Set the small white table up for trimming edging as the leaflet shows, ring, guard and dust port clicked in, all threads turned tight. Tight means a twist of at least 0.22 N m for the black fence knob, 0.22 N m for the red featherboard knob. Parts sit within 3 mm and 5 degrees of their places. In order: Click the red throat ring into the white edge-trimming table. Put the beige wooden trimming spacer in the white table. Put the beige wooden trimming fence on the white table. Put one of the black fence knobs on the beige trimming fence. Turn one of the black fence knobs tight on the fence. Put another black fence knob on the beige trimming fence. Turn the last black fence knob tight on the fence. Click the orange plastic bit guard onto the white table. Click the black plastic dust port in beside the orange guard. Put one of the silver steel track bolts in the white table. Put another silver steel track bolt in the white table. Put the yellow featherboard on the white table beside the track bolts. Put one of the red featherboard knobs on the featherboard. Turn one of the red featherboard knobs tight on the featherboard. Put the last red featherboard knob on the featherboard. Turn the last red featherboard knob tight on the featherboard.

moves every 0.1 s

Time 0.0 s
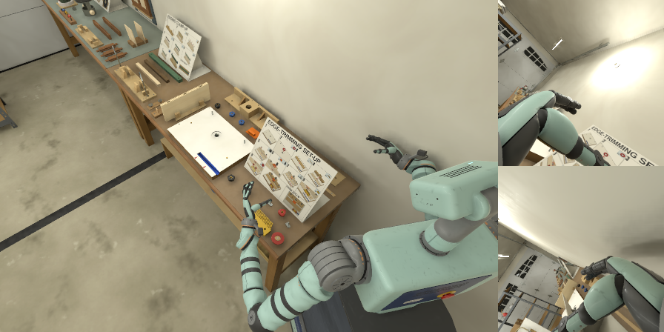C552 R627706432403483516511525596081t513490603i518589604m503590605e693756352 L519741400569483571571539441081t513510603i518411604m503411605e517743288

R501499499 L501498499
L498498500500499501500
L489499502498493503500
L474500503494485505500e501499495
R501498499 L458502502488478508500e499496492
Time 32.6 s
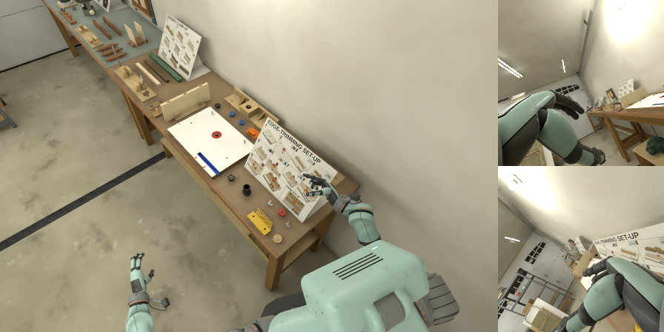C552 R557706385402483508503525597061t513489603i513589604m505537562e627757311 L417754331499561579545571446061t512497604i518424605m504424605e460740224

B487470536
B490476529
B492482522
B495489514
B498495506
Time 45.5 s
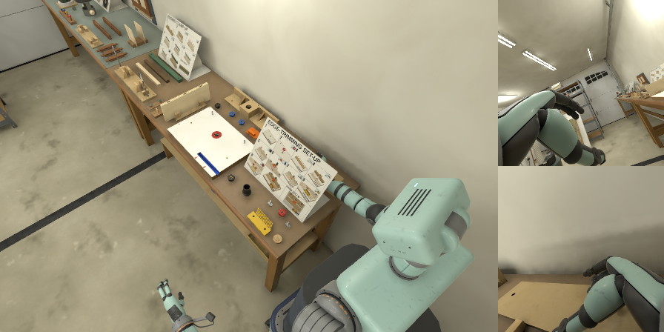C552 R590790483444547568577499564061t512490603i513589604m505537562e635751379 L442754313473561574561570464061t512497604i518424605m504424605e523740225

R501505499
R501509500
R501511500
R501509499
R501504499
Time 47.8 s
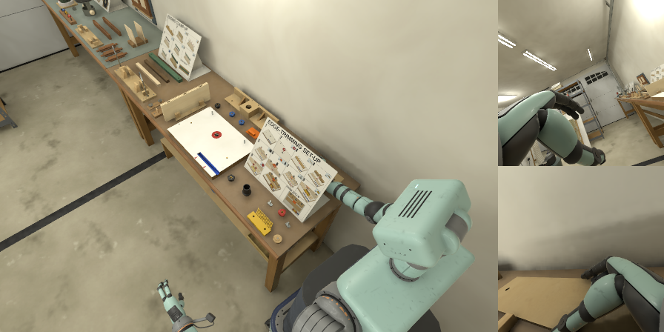C552 R591795483444547568577498564057t515490603i513582606m505536561e633749381 L442754313473561574561571464061t512497604i518424605m504424605e523740225

Rt498529504i500477502m501500497
Rt496524502i500477501
R500504500t497524501i500478500m500500497
Rt497522501i499483499
Ri499483499m500500497
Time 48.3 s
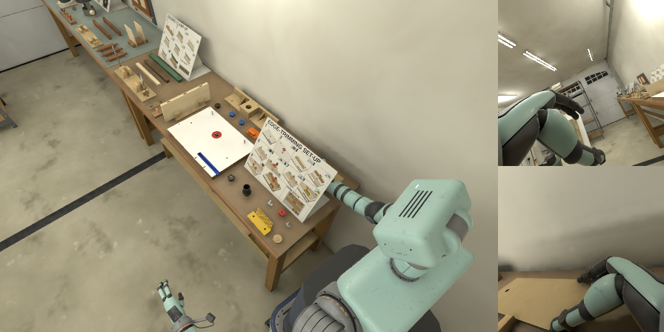C552 R591794483443546568577499564044t517498606i516572608m505536556e633749381 L442754312473561574561571464061t512497604i518424605m504424605e523740225

hold
hold
R501503501i498484499m500501498
R501502501
R501501501
R501500500
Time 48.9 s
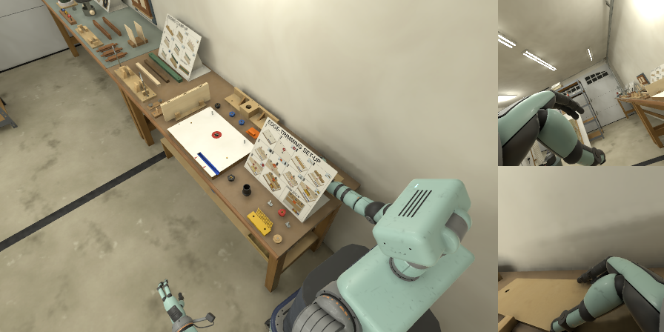C552 R591794483444547568577499564045t516497606i515572608m505537553e633749381 L442754313473561574561571464061t512497604i518424605m504424605e523740225

R501498500
R501497500
R501495500
R501491499
R501487499
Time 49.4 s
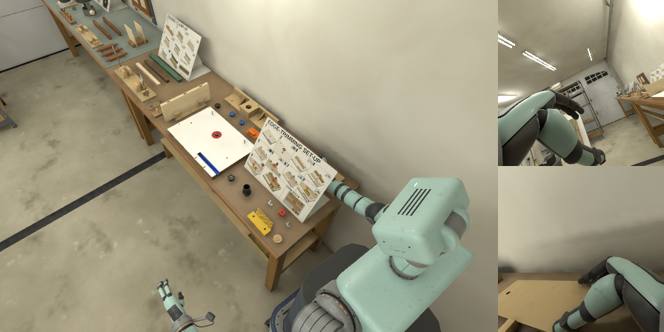C552 R591792483444547568577499564045t513497605i513572608m505537553e634750380 L442754313473561574561570464061t512497604i518424605m504424605e523740225

R501484499
R501484499
R501485499
R500490500
hold
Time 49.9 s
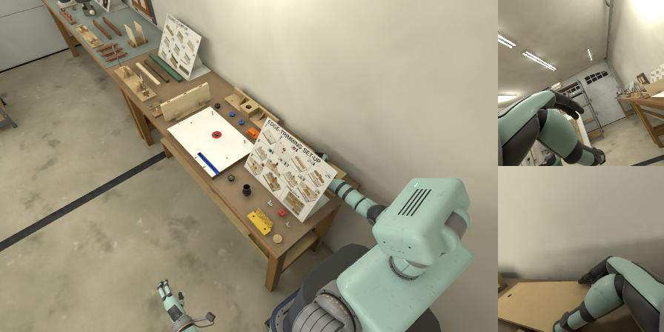C552 R591786483444547568577499564045t513497605i513572608m505537553e636751378 L442754313473561574561571464061t512497604i518424605m504424605e523740225

hold
hold
hold
hold
R502498499
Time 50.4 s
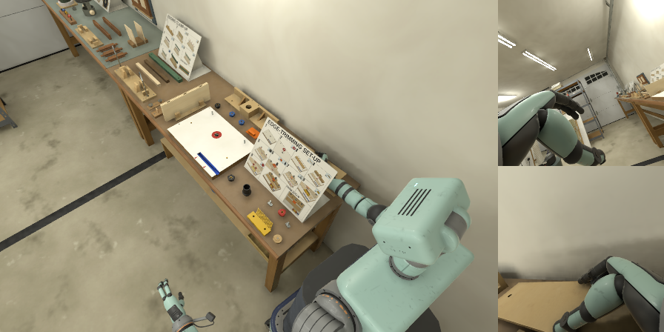C552 R591786484444547568577499564045t513497605i513572608m505537553e636751378 L442754313473561574561571464061t512497604i518424605m504424605e523740225

R502497499
hold
hold
hold
R506494492
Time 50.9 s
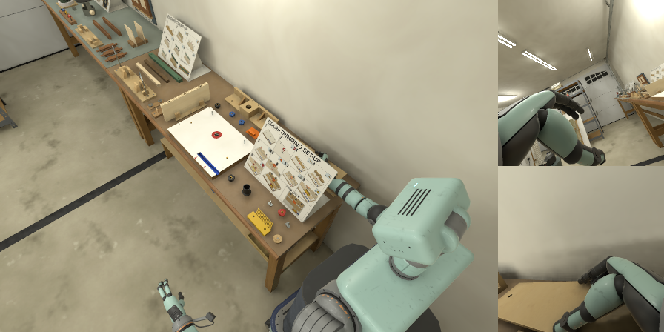C552 R591785483443547568577499564045t513497605i513572608m505537553e636751378 L442754313473561574561570464061t512497604i518424605m504424605e523740225

R511489484
R514486479e519510480
R515485477e520509479
R515485477e519509478
R515484477e517508478
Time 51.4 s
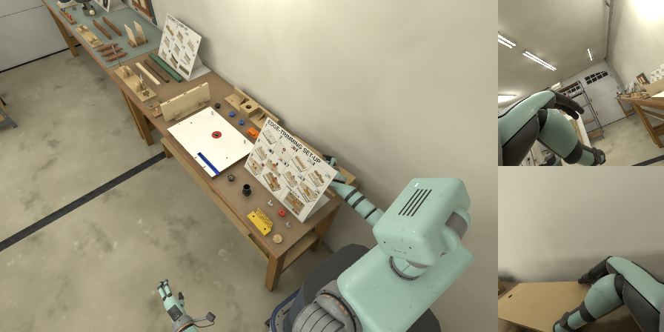C552 R598778471444547568577500564045t513497605i513572608m505537553e645757366 L442754313473561574561571464061t512497604i518424605m504424605e523740225

R515484477e517506478
R516484477e516504478
R516485476e516504478
R515484477e515503480
R512479483501499501500e513501486
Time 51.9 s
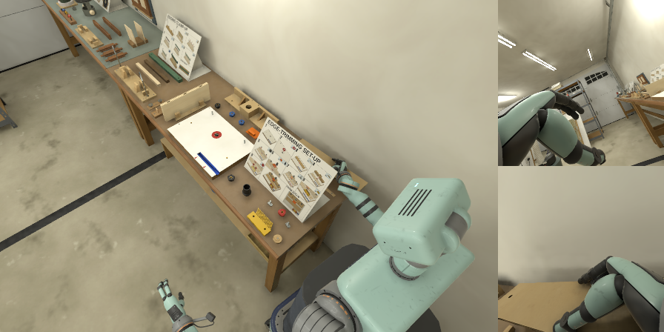C552 R606770458443547568576500564045t513497605i513572608m505537553e654759354 L442754313473561574561571464061t512497604i518424605m504424605e523740225

R508472489501498501500e511499494
R504467495501497500500e509498502
R502464498500497500500e506498508
R501461500500496501500e504497512
R501461501500496501500e503497514
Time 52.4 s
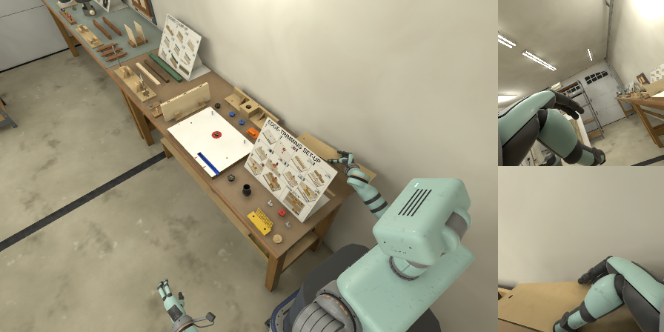C552 R607753456439546565573500568045t513497605i513572608m505537553e658758355 L442754313473561574561571464061t512497604i518424605m504424605e523740225

R501461501501496501500e501496515
R501461501501496501500e500496516
R501461500500496501500e498495518
R502461500500497500500e496495519
R501461500501496500500e495494520
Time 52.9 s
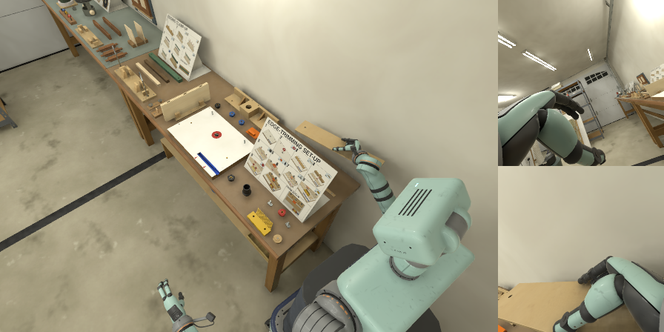C552 R607730456434546560567500574045t513497605i513572608m505537553e658756365 L442754313473561574561571464061t512497604i518424605m504424605e523740225

R500461500501496501500e493493522
R501461500500496501500e491492523
R500463500500496501500e489491523
R491472498501497501500e486493519
R480482495501497500500e483495513
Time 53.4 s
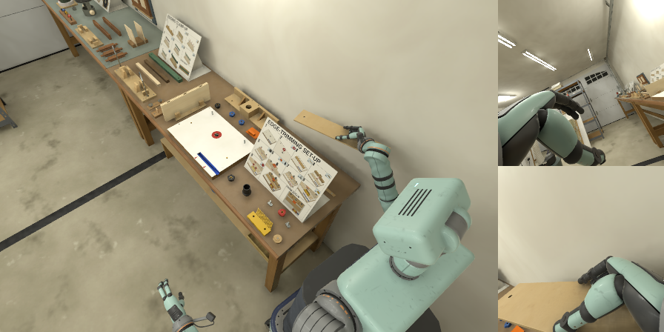C552 R604713456429544555562500579045t513497605i513572608m505537553e653752377 L442754313473561574561571464061t512497604i518424605m504424605e523740225

R471490493500496500500
R467496492500496501500
R465499491500496501500
R465498491501496501500e481499502
R465498492501496501500e483498503
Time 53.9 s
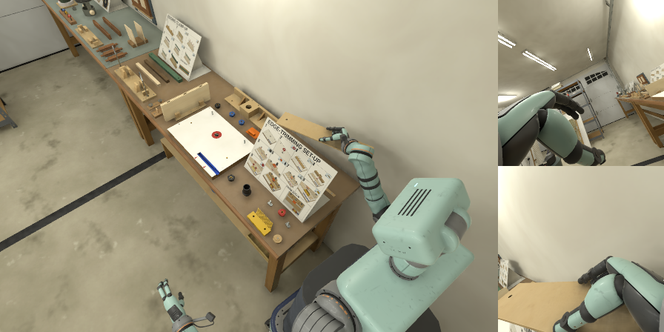C552 R587712452426543551556500583045t513497605i513572608m505537553e641751379 L442754313473561574561570464061t512497604i518424605m504424605e523740225

R465499492500496501500e482497502
R465498491500496501500e481496502
R465498490500496501500e483496503
R466498491500495501500e489493509
R466498491500495501500e491492511
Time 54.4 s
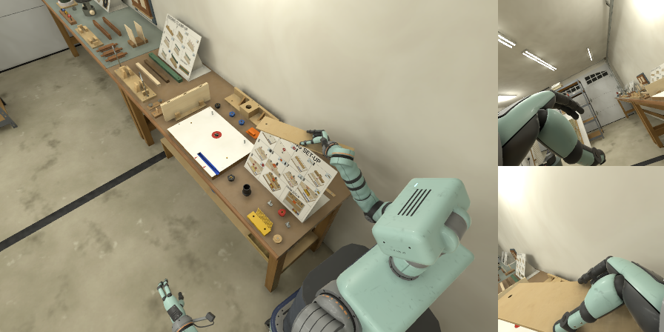C552 R564712447421542544549501587045t513497605i513572608m505537553e632748382 L442754313473561574561570464061t512497604i518424605m504424605e523740225

R466498492500496501500e486493507
R466498492500496501500e483493505
R466498491501496501500e488490510
R467498491501496501500e489488512
R470498492500496500500e486490507
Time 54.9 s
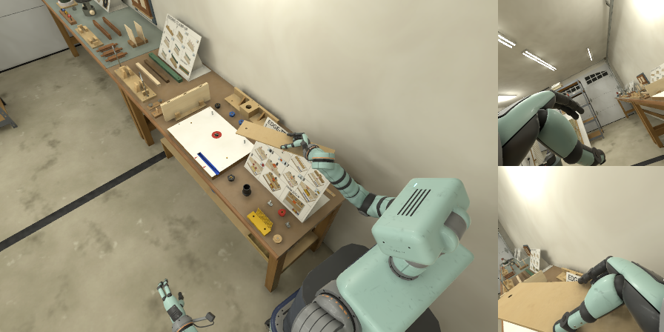C552 R546712443418541540544500590045t513497605i513572608m505537553e624743386 L442754313473561574561570464061t512497604i518424605m504424605e523740225

R475498493500496500500e486493503
R487498496e492496501
R498498499e498499500
hold
hold
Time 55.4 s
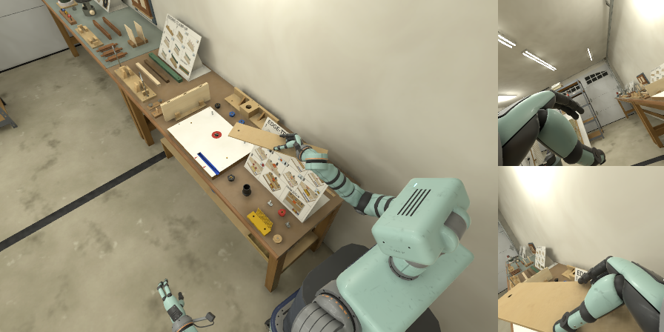C552 R539712442417541537541500591045t513497605i513572608m505537553e620741387 L442754313473561574561570464061t512497604i518424605m504424605e523740225

hold
hold
B499502497
B497509489
B494519477
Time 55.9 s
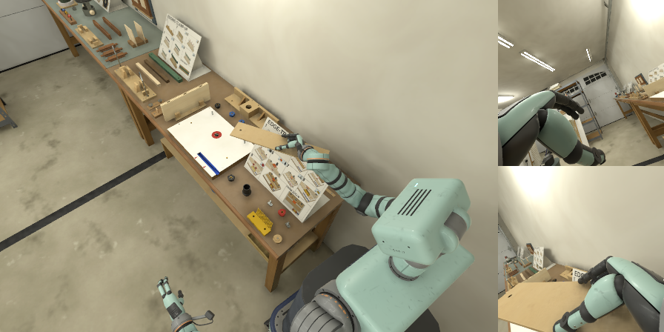C552 R541712442418541539543501590045t513497605i513572608m505537553e621741385 L441754315475562575560571462061t512497604i518424605m504424605e521740225

B492530464
B490539453
R496497495500500500500 B487547444
B486553436
B485558430
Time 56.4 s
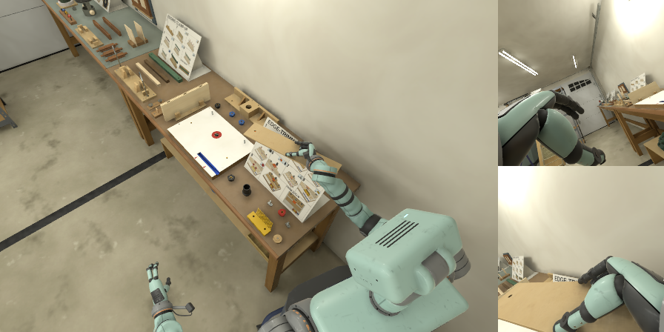C552 R552712433426541553558501581045t513497605i513572608m505537553e620741363 L431754326489561578552571452061t512497604i518424605m504424605e492740224

B484561426
B484563424
B485562425
B485560428
B486557432
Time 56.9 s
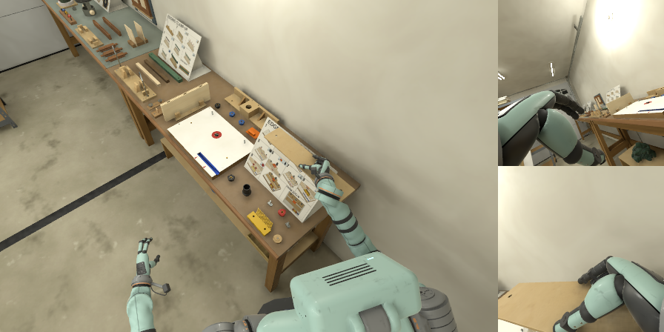C552 R565711416444541572579501562045t513497605i513572608m505537553e612741330 L419754348511561578537571440061t512497604i518424605m504424605e450740233

B487551438
B488543447
B490535458
B493526469
B496516480
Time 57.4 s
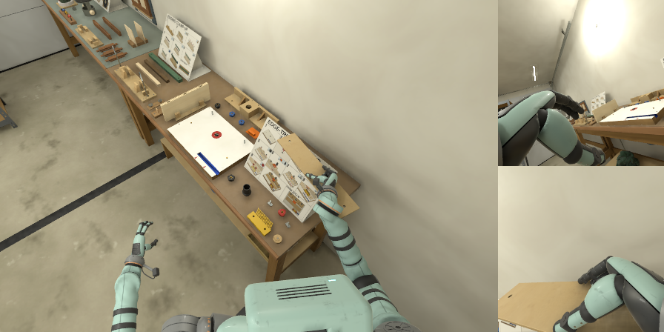C552 R571711404459541581589501545045t513497605i513572608m505537553e601742311 L415754365526561575525570434061t512497604i518424605m504424605e424740245

hold
B502504499
B506508501
B510513501
B515518500
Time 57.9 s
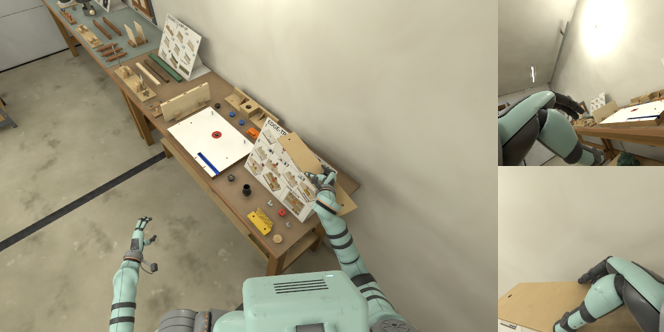C552 R569712406459541581589501545045t513497605i513572608m505537553e597741312 L412753369526561575524571434061t512497604i518424605m504424605e419740249

B519524500
B522529500
B526533500
B529538500
B532542499
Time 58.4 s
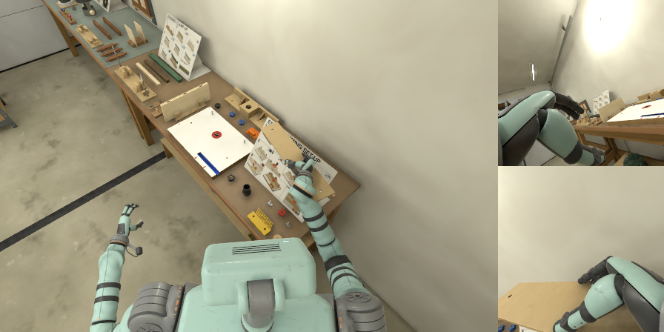C552 R552712422459541581590501545045t513497605i513572608m505537553e582741327 L395754385526561574524571433061t512497604i518424605m504424605e404740264

B535545499
B537548500
B540552500
B542554499
B542555499
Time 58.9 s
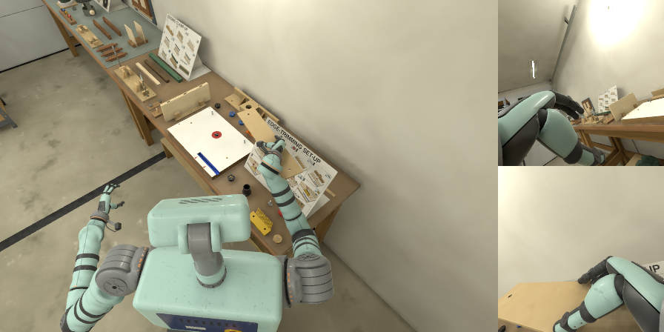C552 R529712444459541581590501544045t513497605i513572608m505537553e556741350 L372754406527561574524571433061t512497604i518424605m504424605e378740287

B543556500
B543556500
R501498498 B543557499
B543557499
B543555500
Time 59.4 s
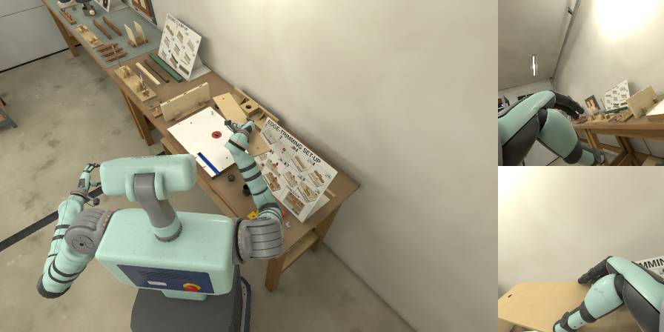C552 R500712470459541582590501544045t513497605i513572608m505537553e528741376 L343754433527561574524570433061t512497604i518424605m504424605e349740314

B542553500
B540552499
B537549499
B535546500
B533543500
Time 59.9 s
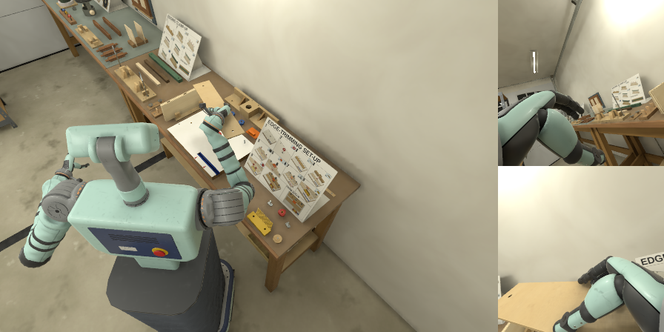C552 R472712497460541582590501544045t513497605i513572608m505537553e502742400 L315754460527561574524570433061t512497604i518424605m504424605e324740338

B530539500
B526534499
B523529499
B519525500
B515520500
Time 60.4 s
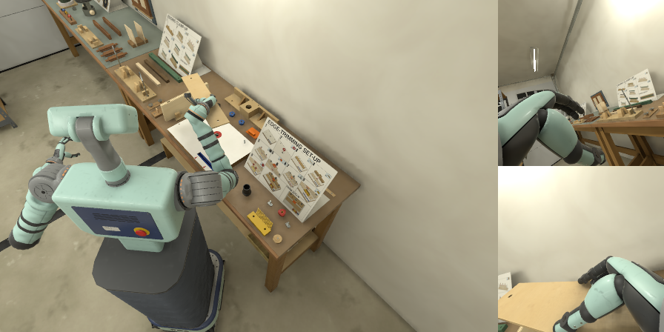C552 R457712511460541582590501544045t513497605i513572608m505537553e486742415 L300754474527562574524570433061t512497604i518424605m504424605e307740354

B511515500
B507510500
hold
hold
hold
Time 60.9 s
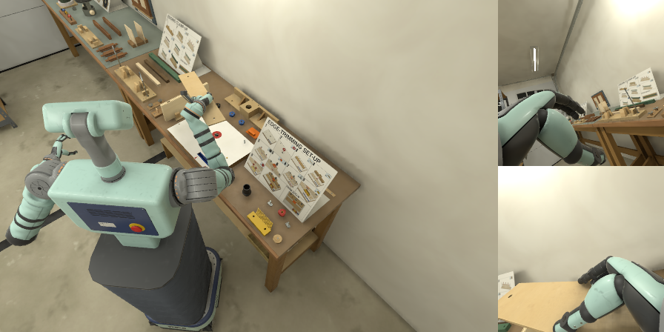C552 R454712514460541582590501544045t513497605i513572608m505537553e481742419 L297754477527561574524571433061t512497604i518424605m504424605e303740358

R506504500500498500500
R508512503500497500500
R506522503500497500500
R503529500501496500500e516507485
R502533498501496501500e516507484
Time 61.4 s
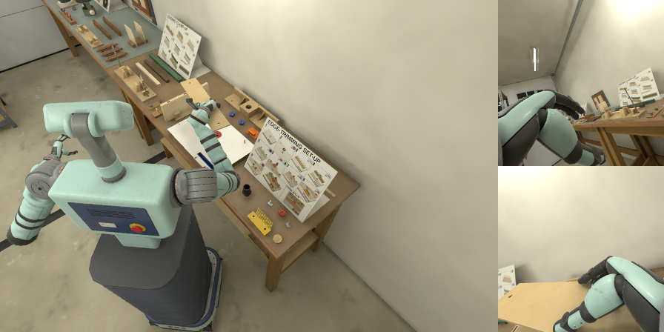C552 R456723515455541579587501549045t513497605i513572608m505537553e487744415 L297754477527561574524570433061t512497604i518424605m504424605e303740358

R502533498501496501500e513507485
R502533498501496500500e511506486
R501534498500496500500e510505487
R501534499500497501500e508504488
R501533499501497501500e507504490
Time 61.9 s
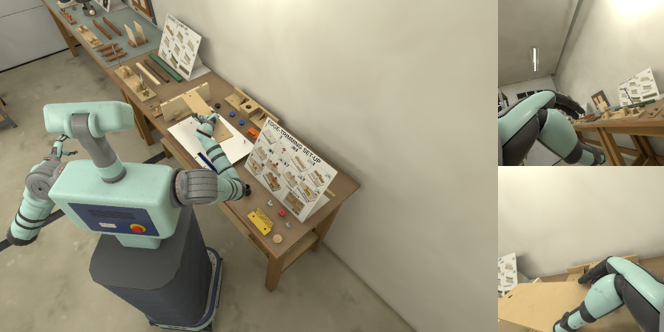C552 R456741515450540577584501554045t513497605i513572608m505537553e493747407 L297754477527561574524570433061t512497604i518424605m504424605e303740358

R501533499501496500500
R502533499500496500500
R502533498500496500500
R502533498500497500500e501502494
R502534499500497501500e499502495
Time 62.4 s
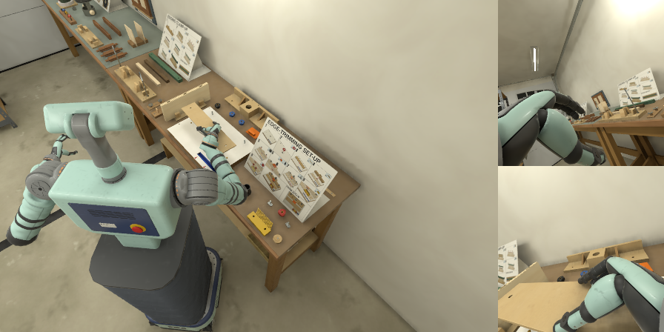C552 R456762515444539573580501560045t513497605i513572608m505537553e495749403 L297754477527561574524571433061t512497604i518424605m504424605e303740358

R501533499501496501500e497503496
R501529498e495503497
R501523499500498500500e494503498
R501513499
hold
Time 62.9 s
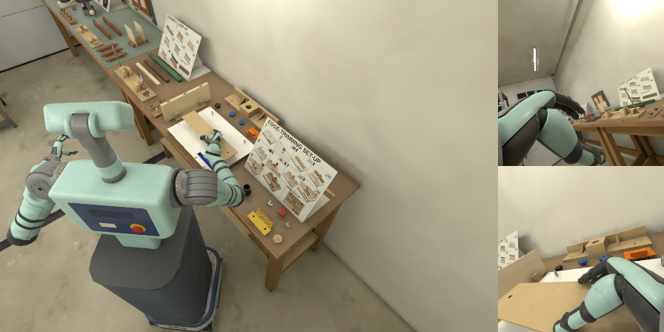C552 R456775515441538571577501564045t513497605i513572608m505537553e492750401 L297754477527561574524570433061t512497604i518424605m504424605e303740358

hold
hold
hold
hold
hold
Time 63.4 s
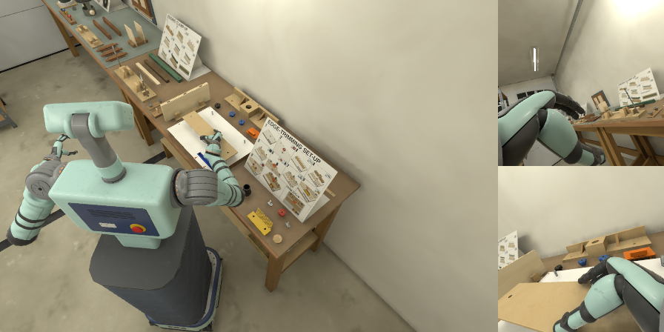C552 R456775515441539571577501564045t513497605i513572608m505537553e492750401 L297754477527561574524570433061t512497604i518424605m504424605e303740358

hold
hold
R500500499
R500503499
R499506499500500499500
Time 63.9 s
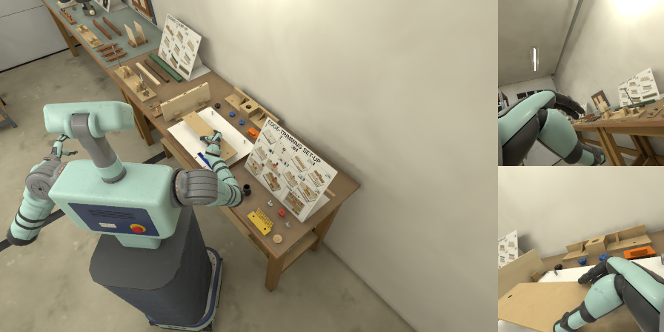C552 R456777515441539571577500564045t513497605i513572608m505537553e491751401 L297754477527561574524570433061t512497604i518424605m504424605e303740358

R498508498499500499500
R498508498
R498508499499500499500
R499506499
R499504499
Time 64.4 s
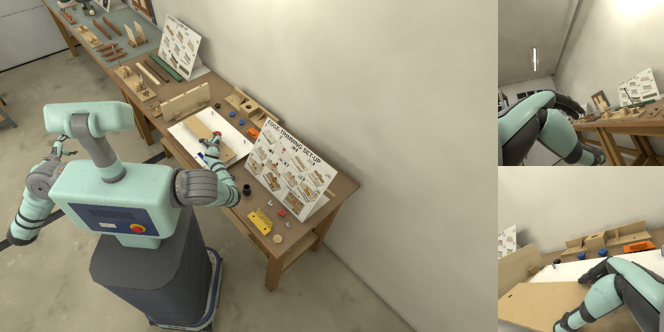C552 R455782515442541570577500564045t513497605i513572608m505537553e488751401 L297754477527561574524570433061t512497604i518424605m504424605e303740358

hold
hold
hold
R501500499
R501503499500500499500
R500504499
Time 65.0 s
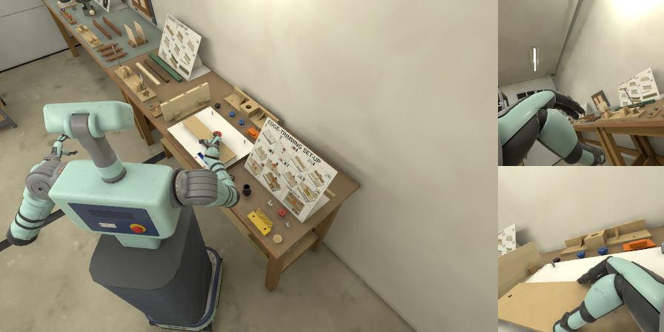C552 R454784515442541570577500564045t513497605i513572608m505537553e487752402 L297754477527561574524570433061t512497604i518424605m504424605e303740358

R500504499
R501503499
R501502499e493502498
hold
hold
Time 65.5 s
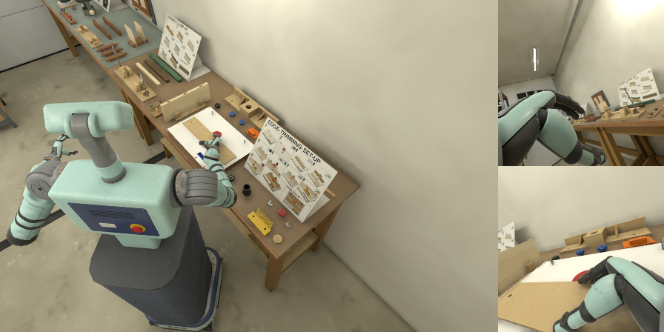C552 R454786515442541570577500564045t513497605i513572608m505537553e484752401 L297754477527561574524570433061t512497604i518424605m504424605e303740358

hold
Ri501484499
Rt500515502i500492500m500500502
Rt500502500i500506499m500500505
Rt500493498i500516496m500501506
Rt500491498i500518496m500500505
Rt500491498i500514496m500500504
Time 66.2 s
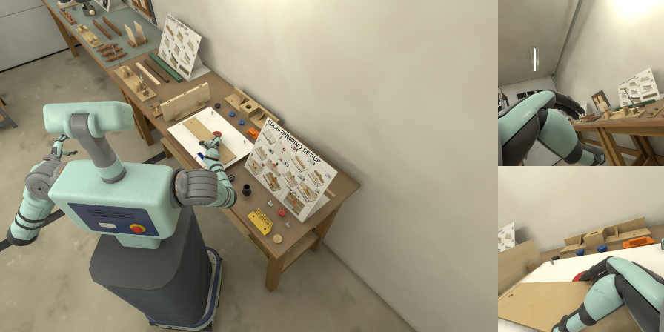C552 R454786515442541570577500564057t513492604i513584605m505537560e484752401 L297754477527561574524570433061t512497604i518424605m504424605e303740358

Rm500499503
hold
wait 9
R501496499
R501492499
R501485499
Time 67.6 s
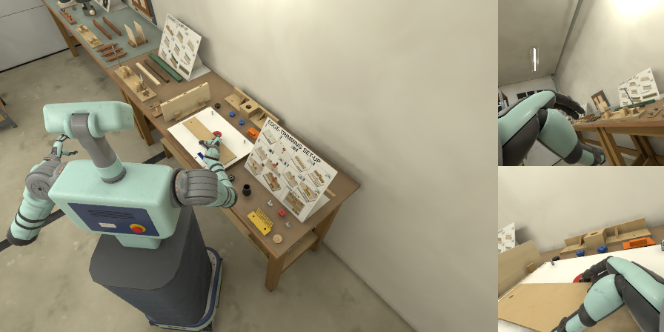C552 R454784515442541570577500564059t513489603i513585605m505537562e485752401 L297754477527561574524570433061t512497604i518424605m504424605e303740358

R501478499
R501474499
R501474499
R500483499
R500493499
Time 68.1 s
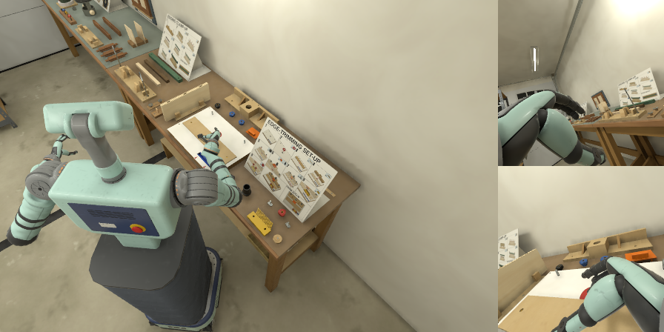C552 R454774515442542570577500564059t513489603i513585605m505537562e489751401 L297754477527561574524571433061t512497604i518424605m504424605e303740358

hold
hold
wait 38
Rm500500501
Ri501504499m499501512
Ri503504499m498514531
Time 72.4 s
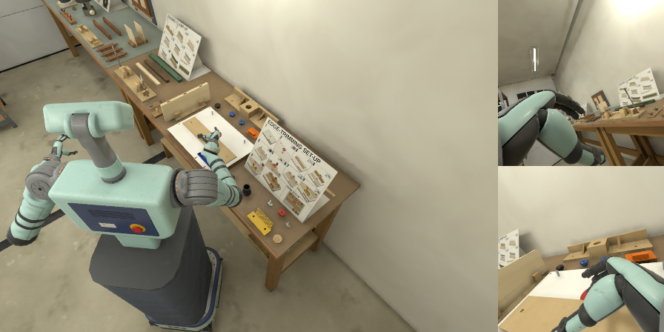C552 R454773515442541570577500564060t513489603i514587605m505536569e489751401 L297754477527561574524570433061t512497604i518424605m504424605e303740358

Ri504503499m498534539
Rm499546529
Rm500540513
Ri501501500m500524502
hold
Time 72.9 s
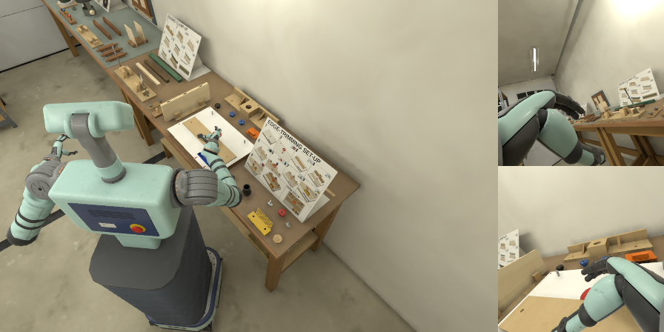C552 R454773515442541570577500564081t513489603i517589604m503586605e489751401 L297754477527561574524570433061t512497604i518424605m504424605e303740358

Rm500504500
Rt500505501i500496501m500499500
R503498493499501500500t500510501i500490501m500492500
R507497484499502499500i500487501m500488500e509503488
R511496475499502498500t499507500i500494500m500489500
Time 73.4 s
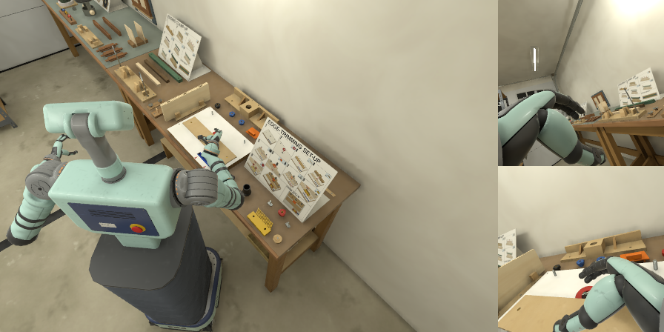C552 R456773510444543571578499562068t513498604i518578605m503580605e491752398 L297754477527561574524570433061t512497604i518424605m504424605e303740358

R513495467499502497500t499506500i500496500m500495500
R515495462499503497500t500507501i500496500
R516495459498503496500t500502500i500499500m500499500e513505463
R516495457498503496500i500499500e514503462
R517495457499504497500t500499500e512501460
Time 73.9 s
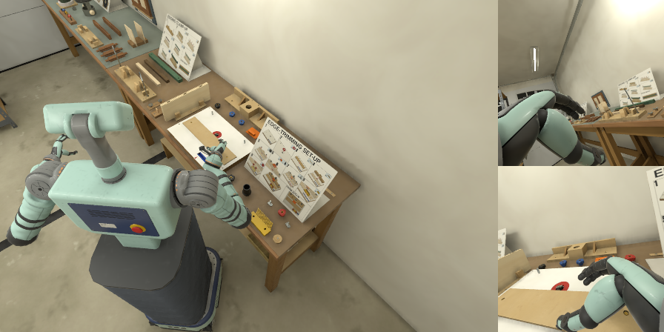C552 R463771491450549572581497559060t513503604i517575605m503576605e498755379 L297754477527561574524571433061t512497604i518424605m504424605e303740358

R517495458499504497500
R517495458498503496500
R516496459498503496500e508495461
R515496462499503497500e507494463
R513497469499503497500e505493469
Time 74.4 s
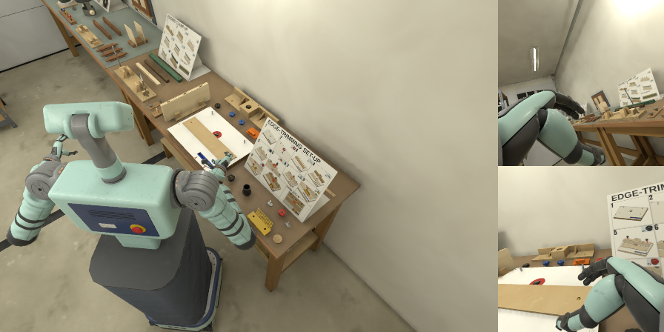C552 R473769466459555573584493553060t513503605i517575605m503576605e503753358 L297754477527561574524571433061t512497604i518424605m504424605e303740358

R510497476499503498500e504494477
R506498486e502496486
R503499495
hold
hold
hold
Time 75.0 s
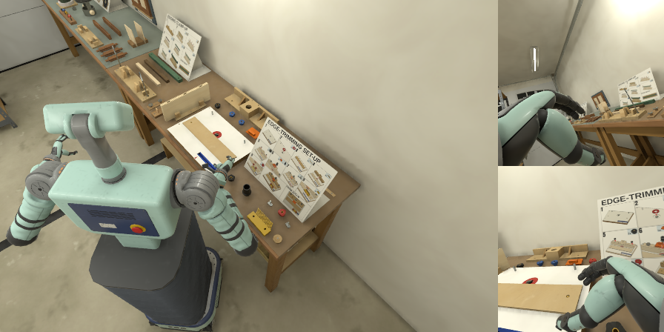C552 R475769461461556573585492551060t513503605i517575605m503576605e504751351 L297754477527561574524571433061t512497604i518424605m504424605e303740358

hold
R500500500
R500500501
hold
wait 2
B504502504
